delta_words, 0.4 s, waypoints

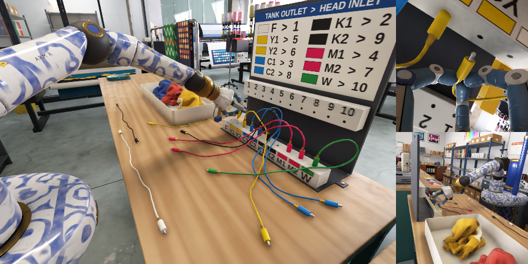R 175 271 753, 78 56 30, -39 6 92, 4, tips 0 -14 132, 10 6 131, -3 3 131. Base. Camera 1190, -1 44 90, 100 3 0

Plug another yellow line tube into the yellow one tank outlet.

R right 2 down 9 tipnear 1 ccw 1 close 4t500505497i496497496m506496496 B500500500
